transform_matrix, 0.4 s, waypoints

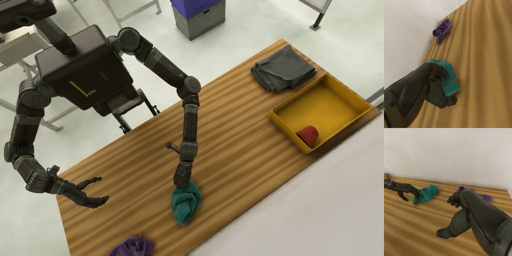R 428 -224 1012, 0 65 -76, 100 0 -1, 80, tips 15 -1 125, 21 94 125, 4 94 125, -12 95 122, -28 96 107. L 546 90 853, 1 -2 -100, -53 85 -2, 52, tips 15 -13 125, 21 -80 125, 4 -80 125, -13 -81 121, -28 -83 109. Base. Camera 761 164 1786, -41 11 -91, 52 84 -14
right matrix: 0.005 1.000 -0.003 0.428 0.763 -0.002 0.647 -0.224 0.647 -0.005 -0.763 1.012; gripper: 0.080; thumb: 0.015 -0.001 0.125; index: 0.021 0.094 0.125; middle: 0.004 0.094 0.125; ring: -0.012 0.095 0.122; little: -0.028 0.096 0.107
left matrix: -0.848 -0.531 0.011 0.546 -0.531 0.847 -0.018 0.090 0.000 -0.021 -1.000 0.853; gripper: 0.052; thumb: 0.015 -0.013 0.125; index: 0.021 -0.080 0.125; middle: 0.004 -0.080 0.125; ring: -0.013 -0.081 0.121; little: -0.028 -0.083 0.109
base: 0.000 0.000 0.000

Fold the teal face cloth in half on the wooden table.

right matrix: 0.005 1.000 -0.002 0.428 0.763 -0.002 0.647 -0.224 0.647 -0.005 -0.763 1.012; thumb: 0.015 0.000 0.125
left matrix: -0.848 -0.529 0.032 0.548 -0.530 0.846 -0.055 0.088 0.002 -0.063 -0.998 0.819; thumb: 0.015 -0.014 0.125; index: 0.021 -0.081 0.125; middle: 0.004 -0.081 0.125; ring: -0.013 -0.080 0.121; little: -0.027 -0.083 0.109
